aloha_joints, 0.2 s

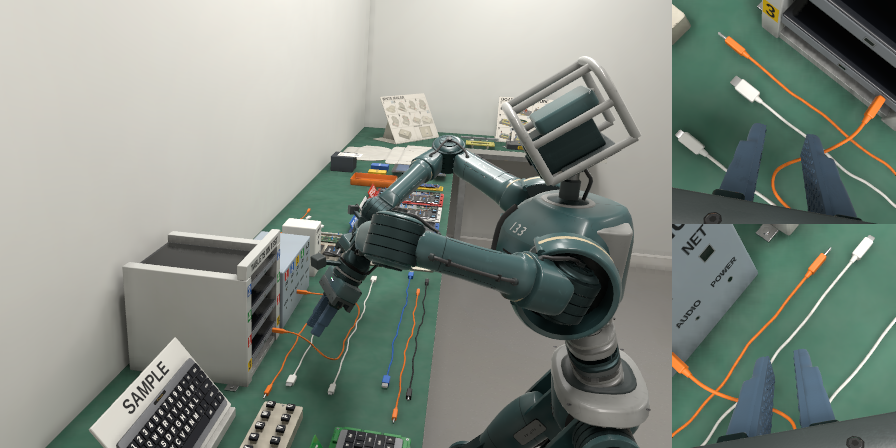R joints 113 41 -122 110 -110 77 -70, 511 -246 917, 39 -31 -86, -63 -78 0, 18. L joints 109 20 -116 105 -106 78 -67, 508 98 921, 45 22 -86, 45 -89 1, 30. Torso joints 343. Base. Camera 239 1263 1544, 19 -93 -31, -98 -21 4
[1.908, 0.356, -2.021, 1.825, -1.856, 1.356, -1.165, 0.27, 1.967, 0.717, -2.136, 1.921, -1.913, 1.341, -1.217, 0.16, 0.343, 0.000, 0.000, 0.000]

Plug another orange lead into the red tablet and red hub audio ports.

[1.906, 0.395, -2.034, 1.789, -1.834, 1.388, -1.126, 0.27, 1.954, 0.726, -2.139, 1.832, -1.872, 1.386, -1.174, 0.16, 0.343, 0.000, 0.000, 0.000]
